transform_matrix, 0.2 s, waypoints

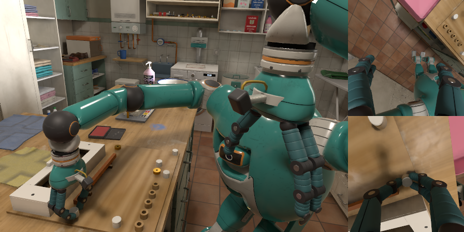R 624 -35 33, -1 -1 -100, 85 53 -1, 13, tips 0 -15 145, 12 14 146, -12 15 146. L 370 295 292, 0 0 -100, 0 -100 0, 126, tips 0 75 145, 12 -74 147, -12 -74 147. Base. Camera 626 487 485, -44 -82 -36, -89 46 5
right matrix: -0.526 0.850 -0.011 0.624 0.850 0.526 -0.006 -0.035 0.000 -0.012 -1.000 0.033; gripper: 0.013; thumb: 0.000 -0.015 0.145; index: 0.012 0.014 0.146; middle: -0.012 0.015 0.146
left matrix: 1.000 0.003 0.002 0.370 0.003 -1.000 -0.002 0.295 0.002 0.002 -1.000 0.292; gripper: 0.126; thumb: 0.000 0.075 0.145; index: 0.012 -0.074 0.147; middle: -0.012 -0.074 0.147
base: 0.000 0.000 0.000

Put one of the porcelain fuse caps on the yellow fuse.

right matrix: -0.519 0.855 -0.011 0.623 0.855 0.519 -0.002 -0.036 0.004 -0.010 -1.000 0.077; gripper: 0.000; thumb: 0.000 -0.002 0.139; index: 0.012 0.001 0.142; middle: -0.012 0.005 0.142
left matrix: 1.000 0.003 0.003 0.369 0.003 -1.000 -0.002 0.295 0.003 0.002 -1.000 0.292
